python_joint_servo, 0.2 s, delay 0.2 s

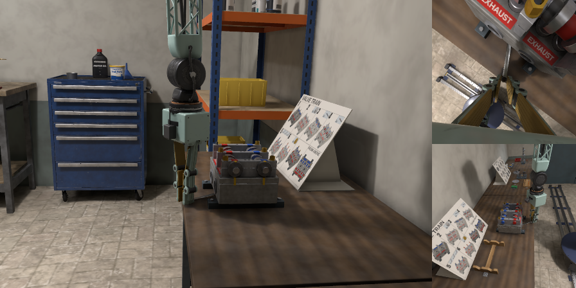R joints 76 52 124 -3 3 -14, 173 -599 27, 0 -1 -100, -86 -51 0, 18. Torso joints 224. Base. Camera -879 -543 427, 96 -13 -23, -12 -99 3
arm.servo_j([1.335, 0.915, 2.173, -0.049, 0.044, -0.249])
arm.gripper.move(0.018)
torso.move(0.224)
base.move(0.000, 0.000, 0.000)

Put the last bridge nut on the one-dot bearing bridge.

arm.servo_j([1.332, 0.910, 2.210, -0.150, 0.021, -0.249])
arm.gripper.move(0.000)
